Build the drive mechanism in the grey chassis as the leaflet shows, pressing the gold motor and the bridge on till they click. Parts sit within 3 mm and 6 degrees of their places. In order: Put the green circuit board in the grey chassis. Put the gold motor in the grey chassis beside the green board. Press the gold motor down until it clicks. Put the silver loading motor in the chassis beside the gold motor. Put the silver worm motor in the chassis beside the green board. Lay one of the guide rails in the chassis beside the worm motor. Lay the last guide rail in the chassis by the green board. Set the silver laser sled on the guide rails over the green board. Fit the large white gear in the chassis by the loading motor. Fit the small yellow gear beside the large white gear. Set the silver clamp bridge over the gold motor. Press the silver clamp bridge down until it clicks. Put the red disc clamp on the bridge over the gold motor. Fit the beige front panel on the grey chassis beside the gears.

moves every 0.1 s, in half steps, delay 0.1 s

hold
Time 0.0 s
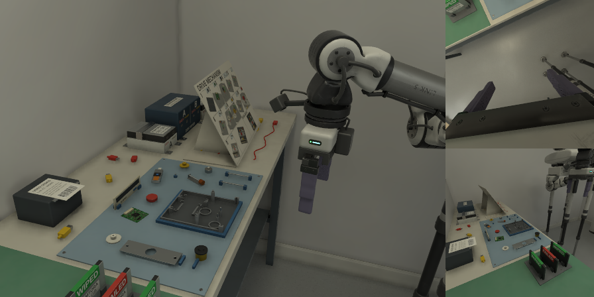C524 R541583392499600500545500589110e627555399

Re498508498
Re492520494
hold
hold
hold
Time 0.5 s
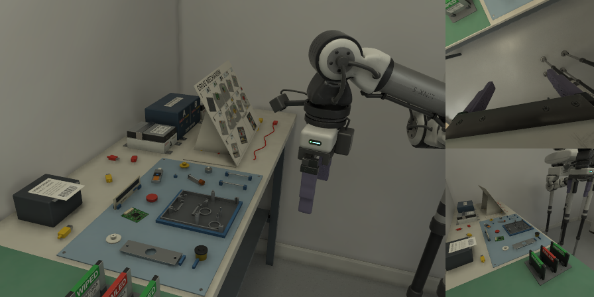C524 R541583392499600500545500589110e626558398

B501501500
B507505500
B517513500
B529522500
B539529499
B546534499
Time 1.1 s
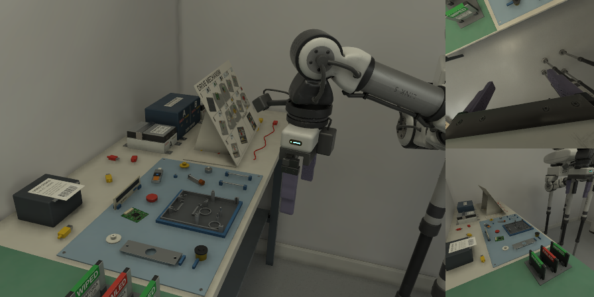C524 R531583390499600500545501589110e618558397

B548536499
B546534500
B539529500
B530522500
B518514499
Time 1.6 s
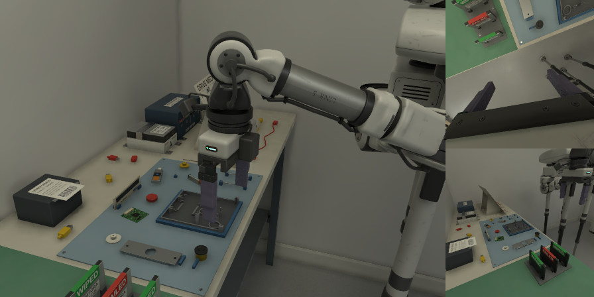C524 R501584385499600500545500589110e589558392

hold
hold
hold
hold
hold
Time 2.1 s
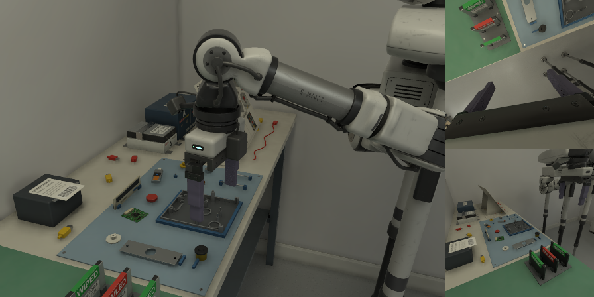C524 R499583385499600500545501589110e583558391

hold
hold
R496508508500510500460e502492502
R488518518500522500460e500484506
R477522533500540500460
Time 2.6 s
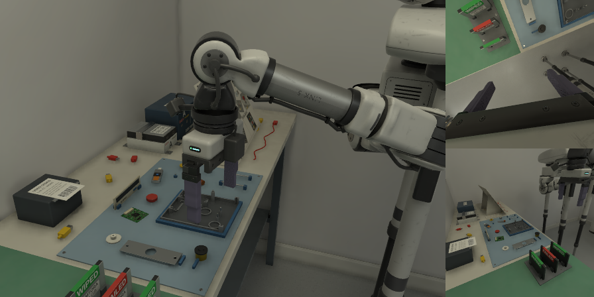C524 R497585386499600500550500587110e583557391

R467524549500558500460
R456526565500576500467
R452526573500586500500
R450526577502592500500e452506511
R450526577502594500500e448498517
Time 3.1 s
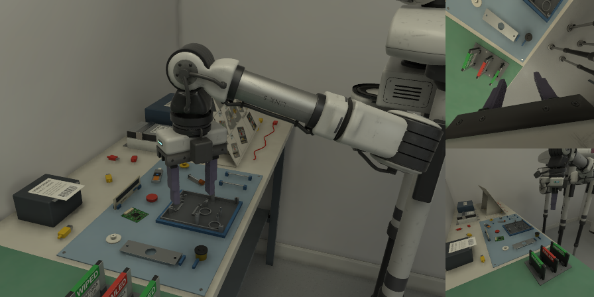C524 R487591401500600500591500541057e575559392

R448526577500594500500
R448528577500592500500
R448528577502592500500
R450530577502592502500
R450532577500594502500e445502529
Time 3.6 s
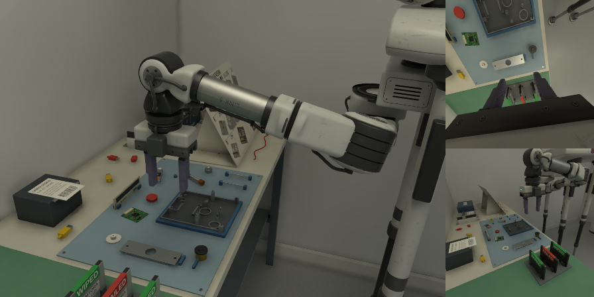C524 R474598422500600500591500458057e559562397

R448534577500594500500e443500535
R448534575500592500500
R450540575502592500500
R450544577502594500500
R450550577500594502500
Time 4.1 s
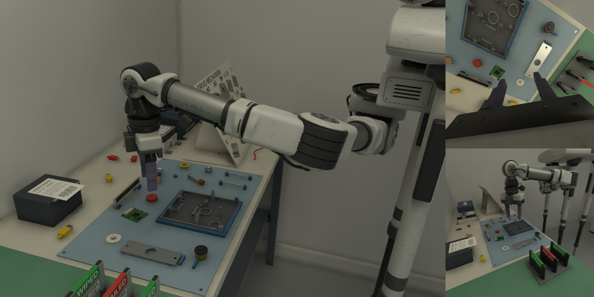C524 R460608442501600500527500404057e543566406

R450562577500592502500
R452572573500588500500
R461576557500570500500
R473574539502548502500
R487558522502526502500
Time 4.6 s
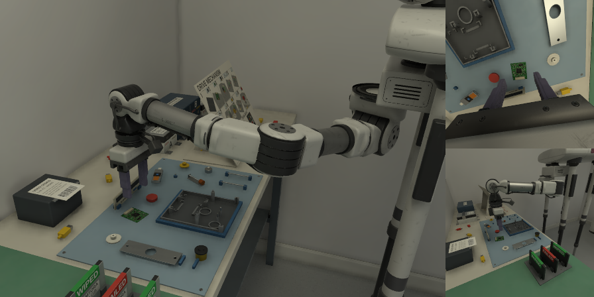C524 R448626460500600499455500411057e529576418

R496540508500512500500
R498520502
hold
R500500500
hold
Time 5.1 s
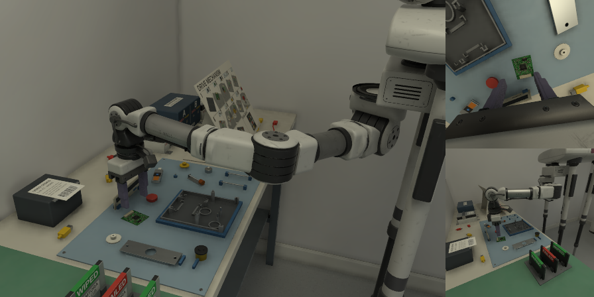C524 R447633462500600500447500415057e527581420

hold
hold
R502494490
R505492480
R507494460500498502500
R511500444
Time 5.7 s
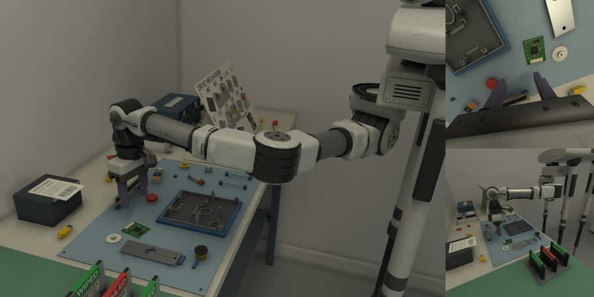C524 R447633460500600500447500415057e528580418

R514508438
R511514444
R507516462500500502500
R502514482
R500510494
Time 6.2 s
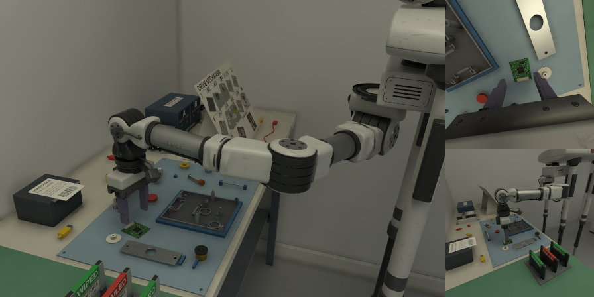C524 R450635446499600500448499415057e534581411

hold
hold
hold
R502514500
R502530500
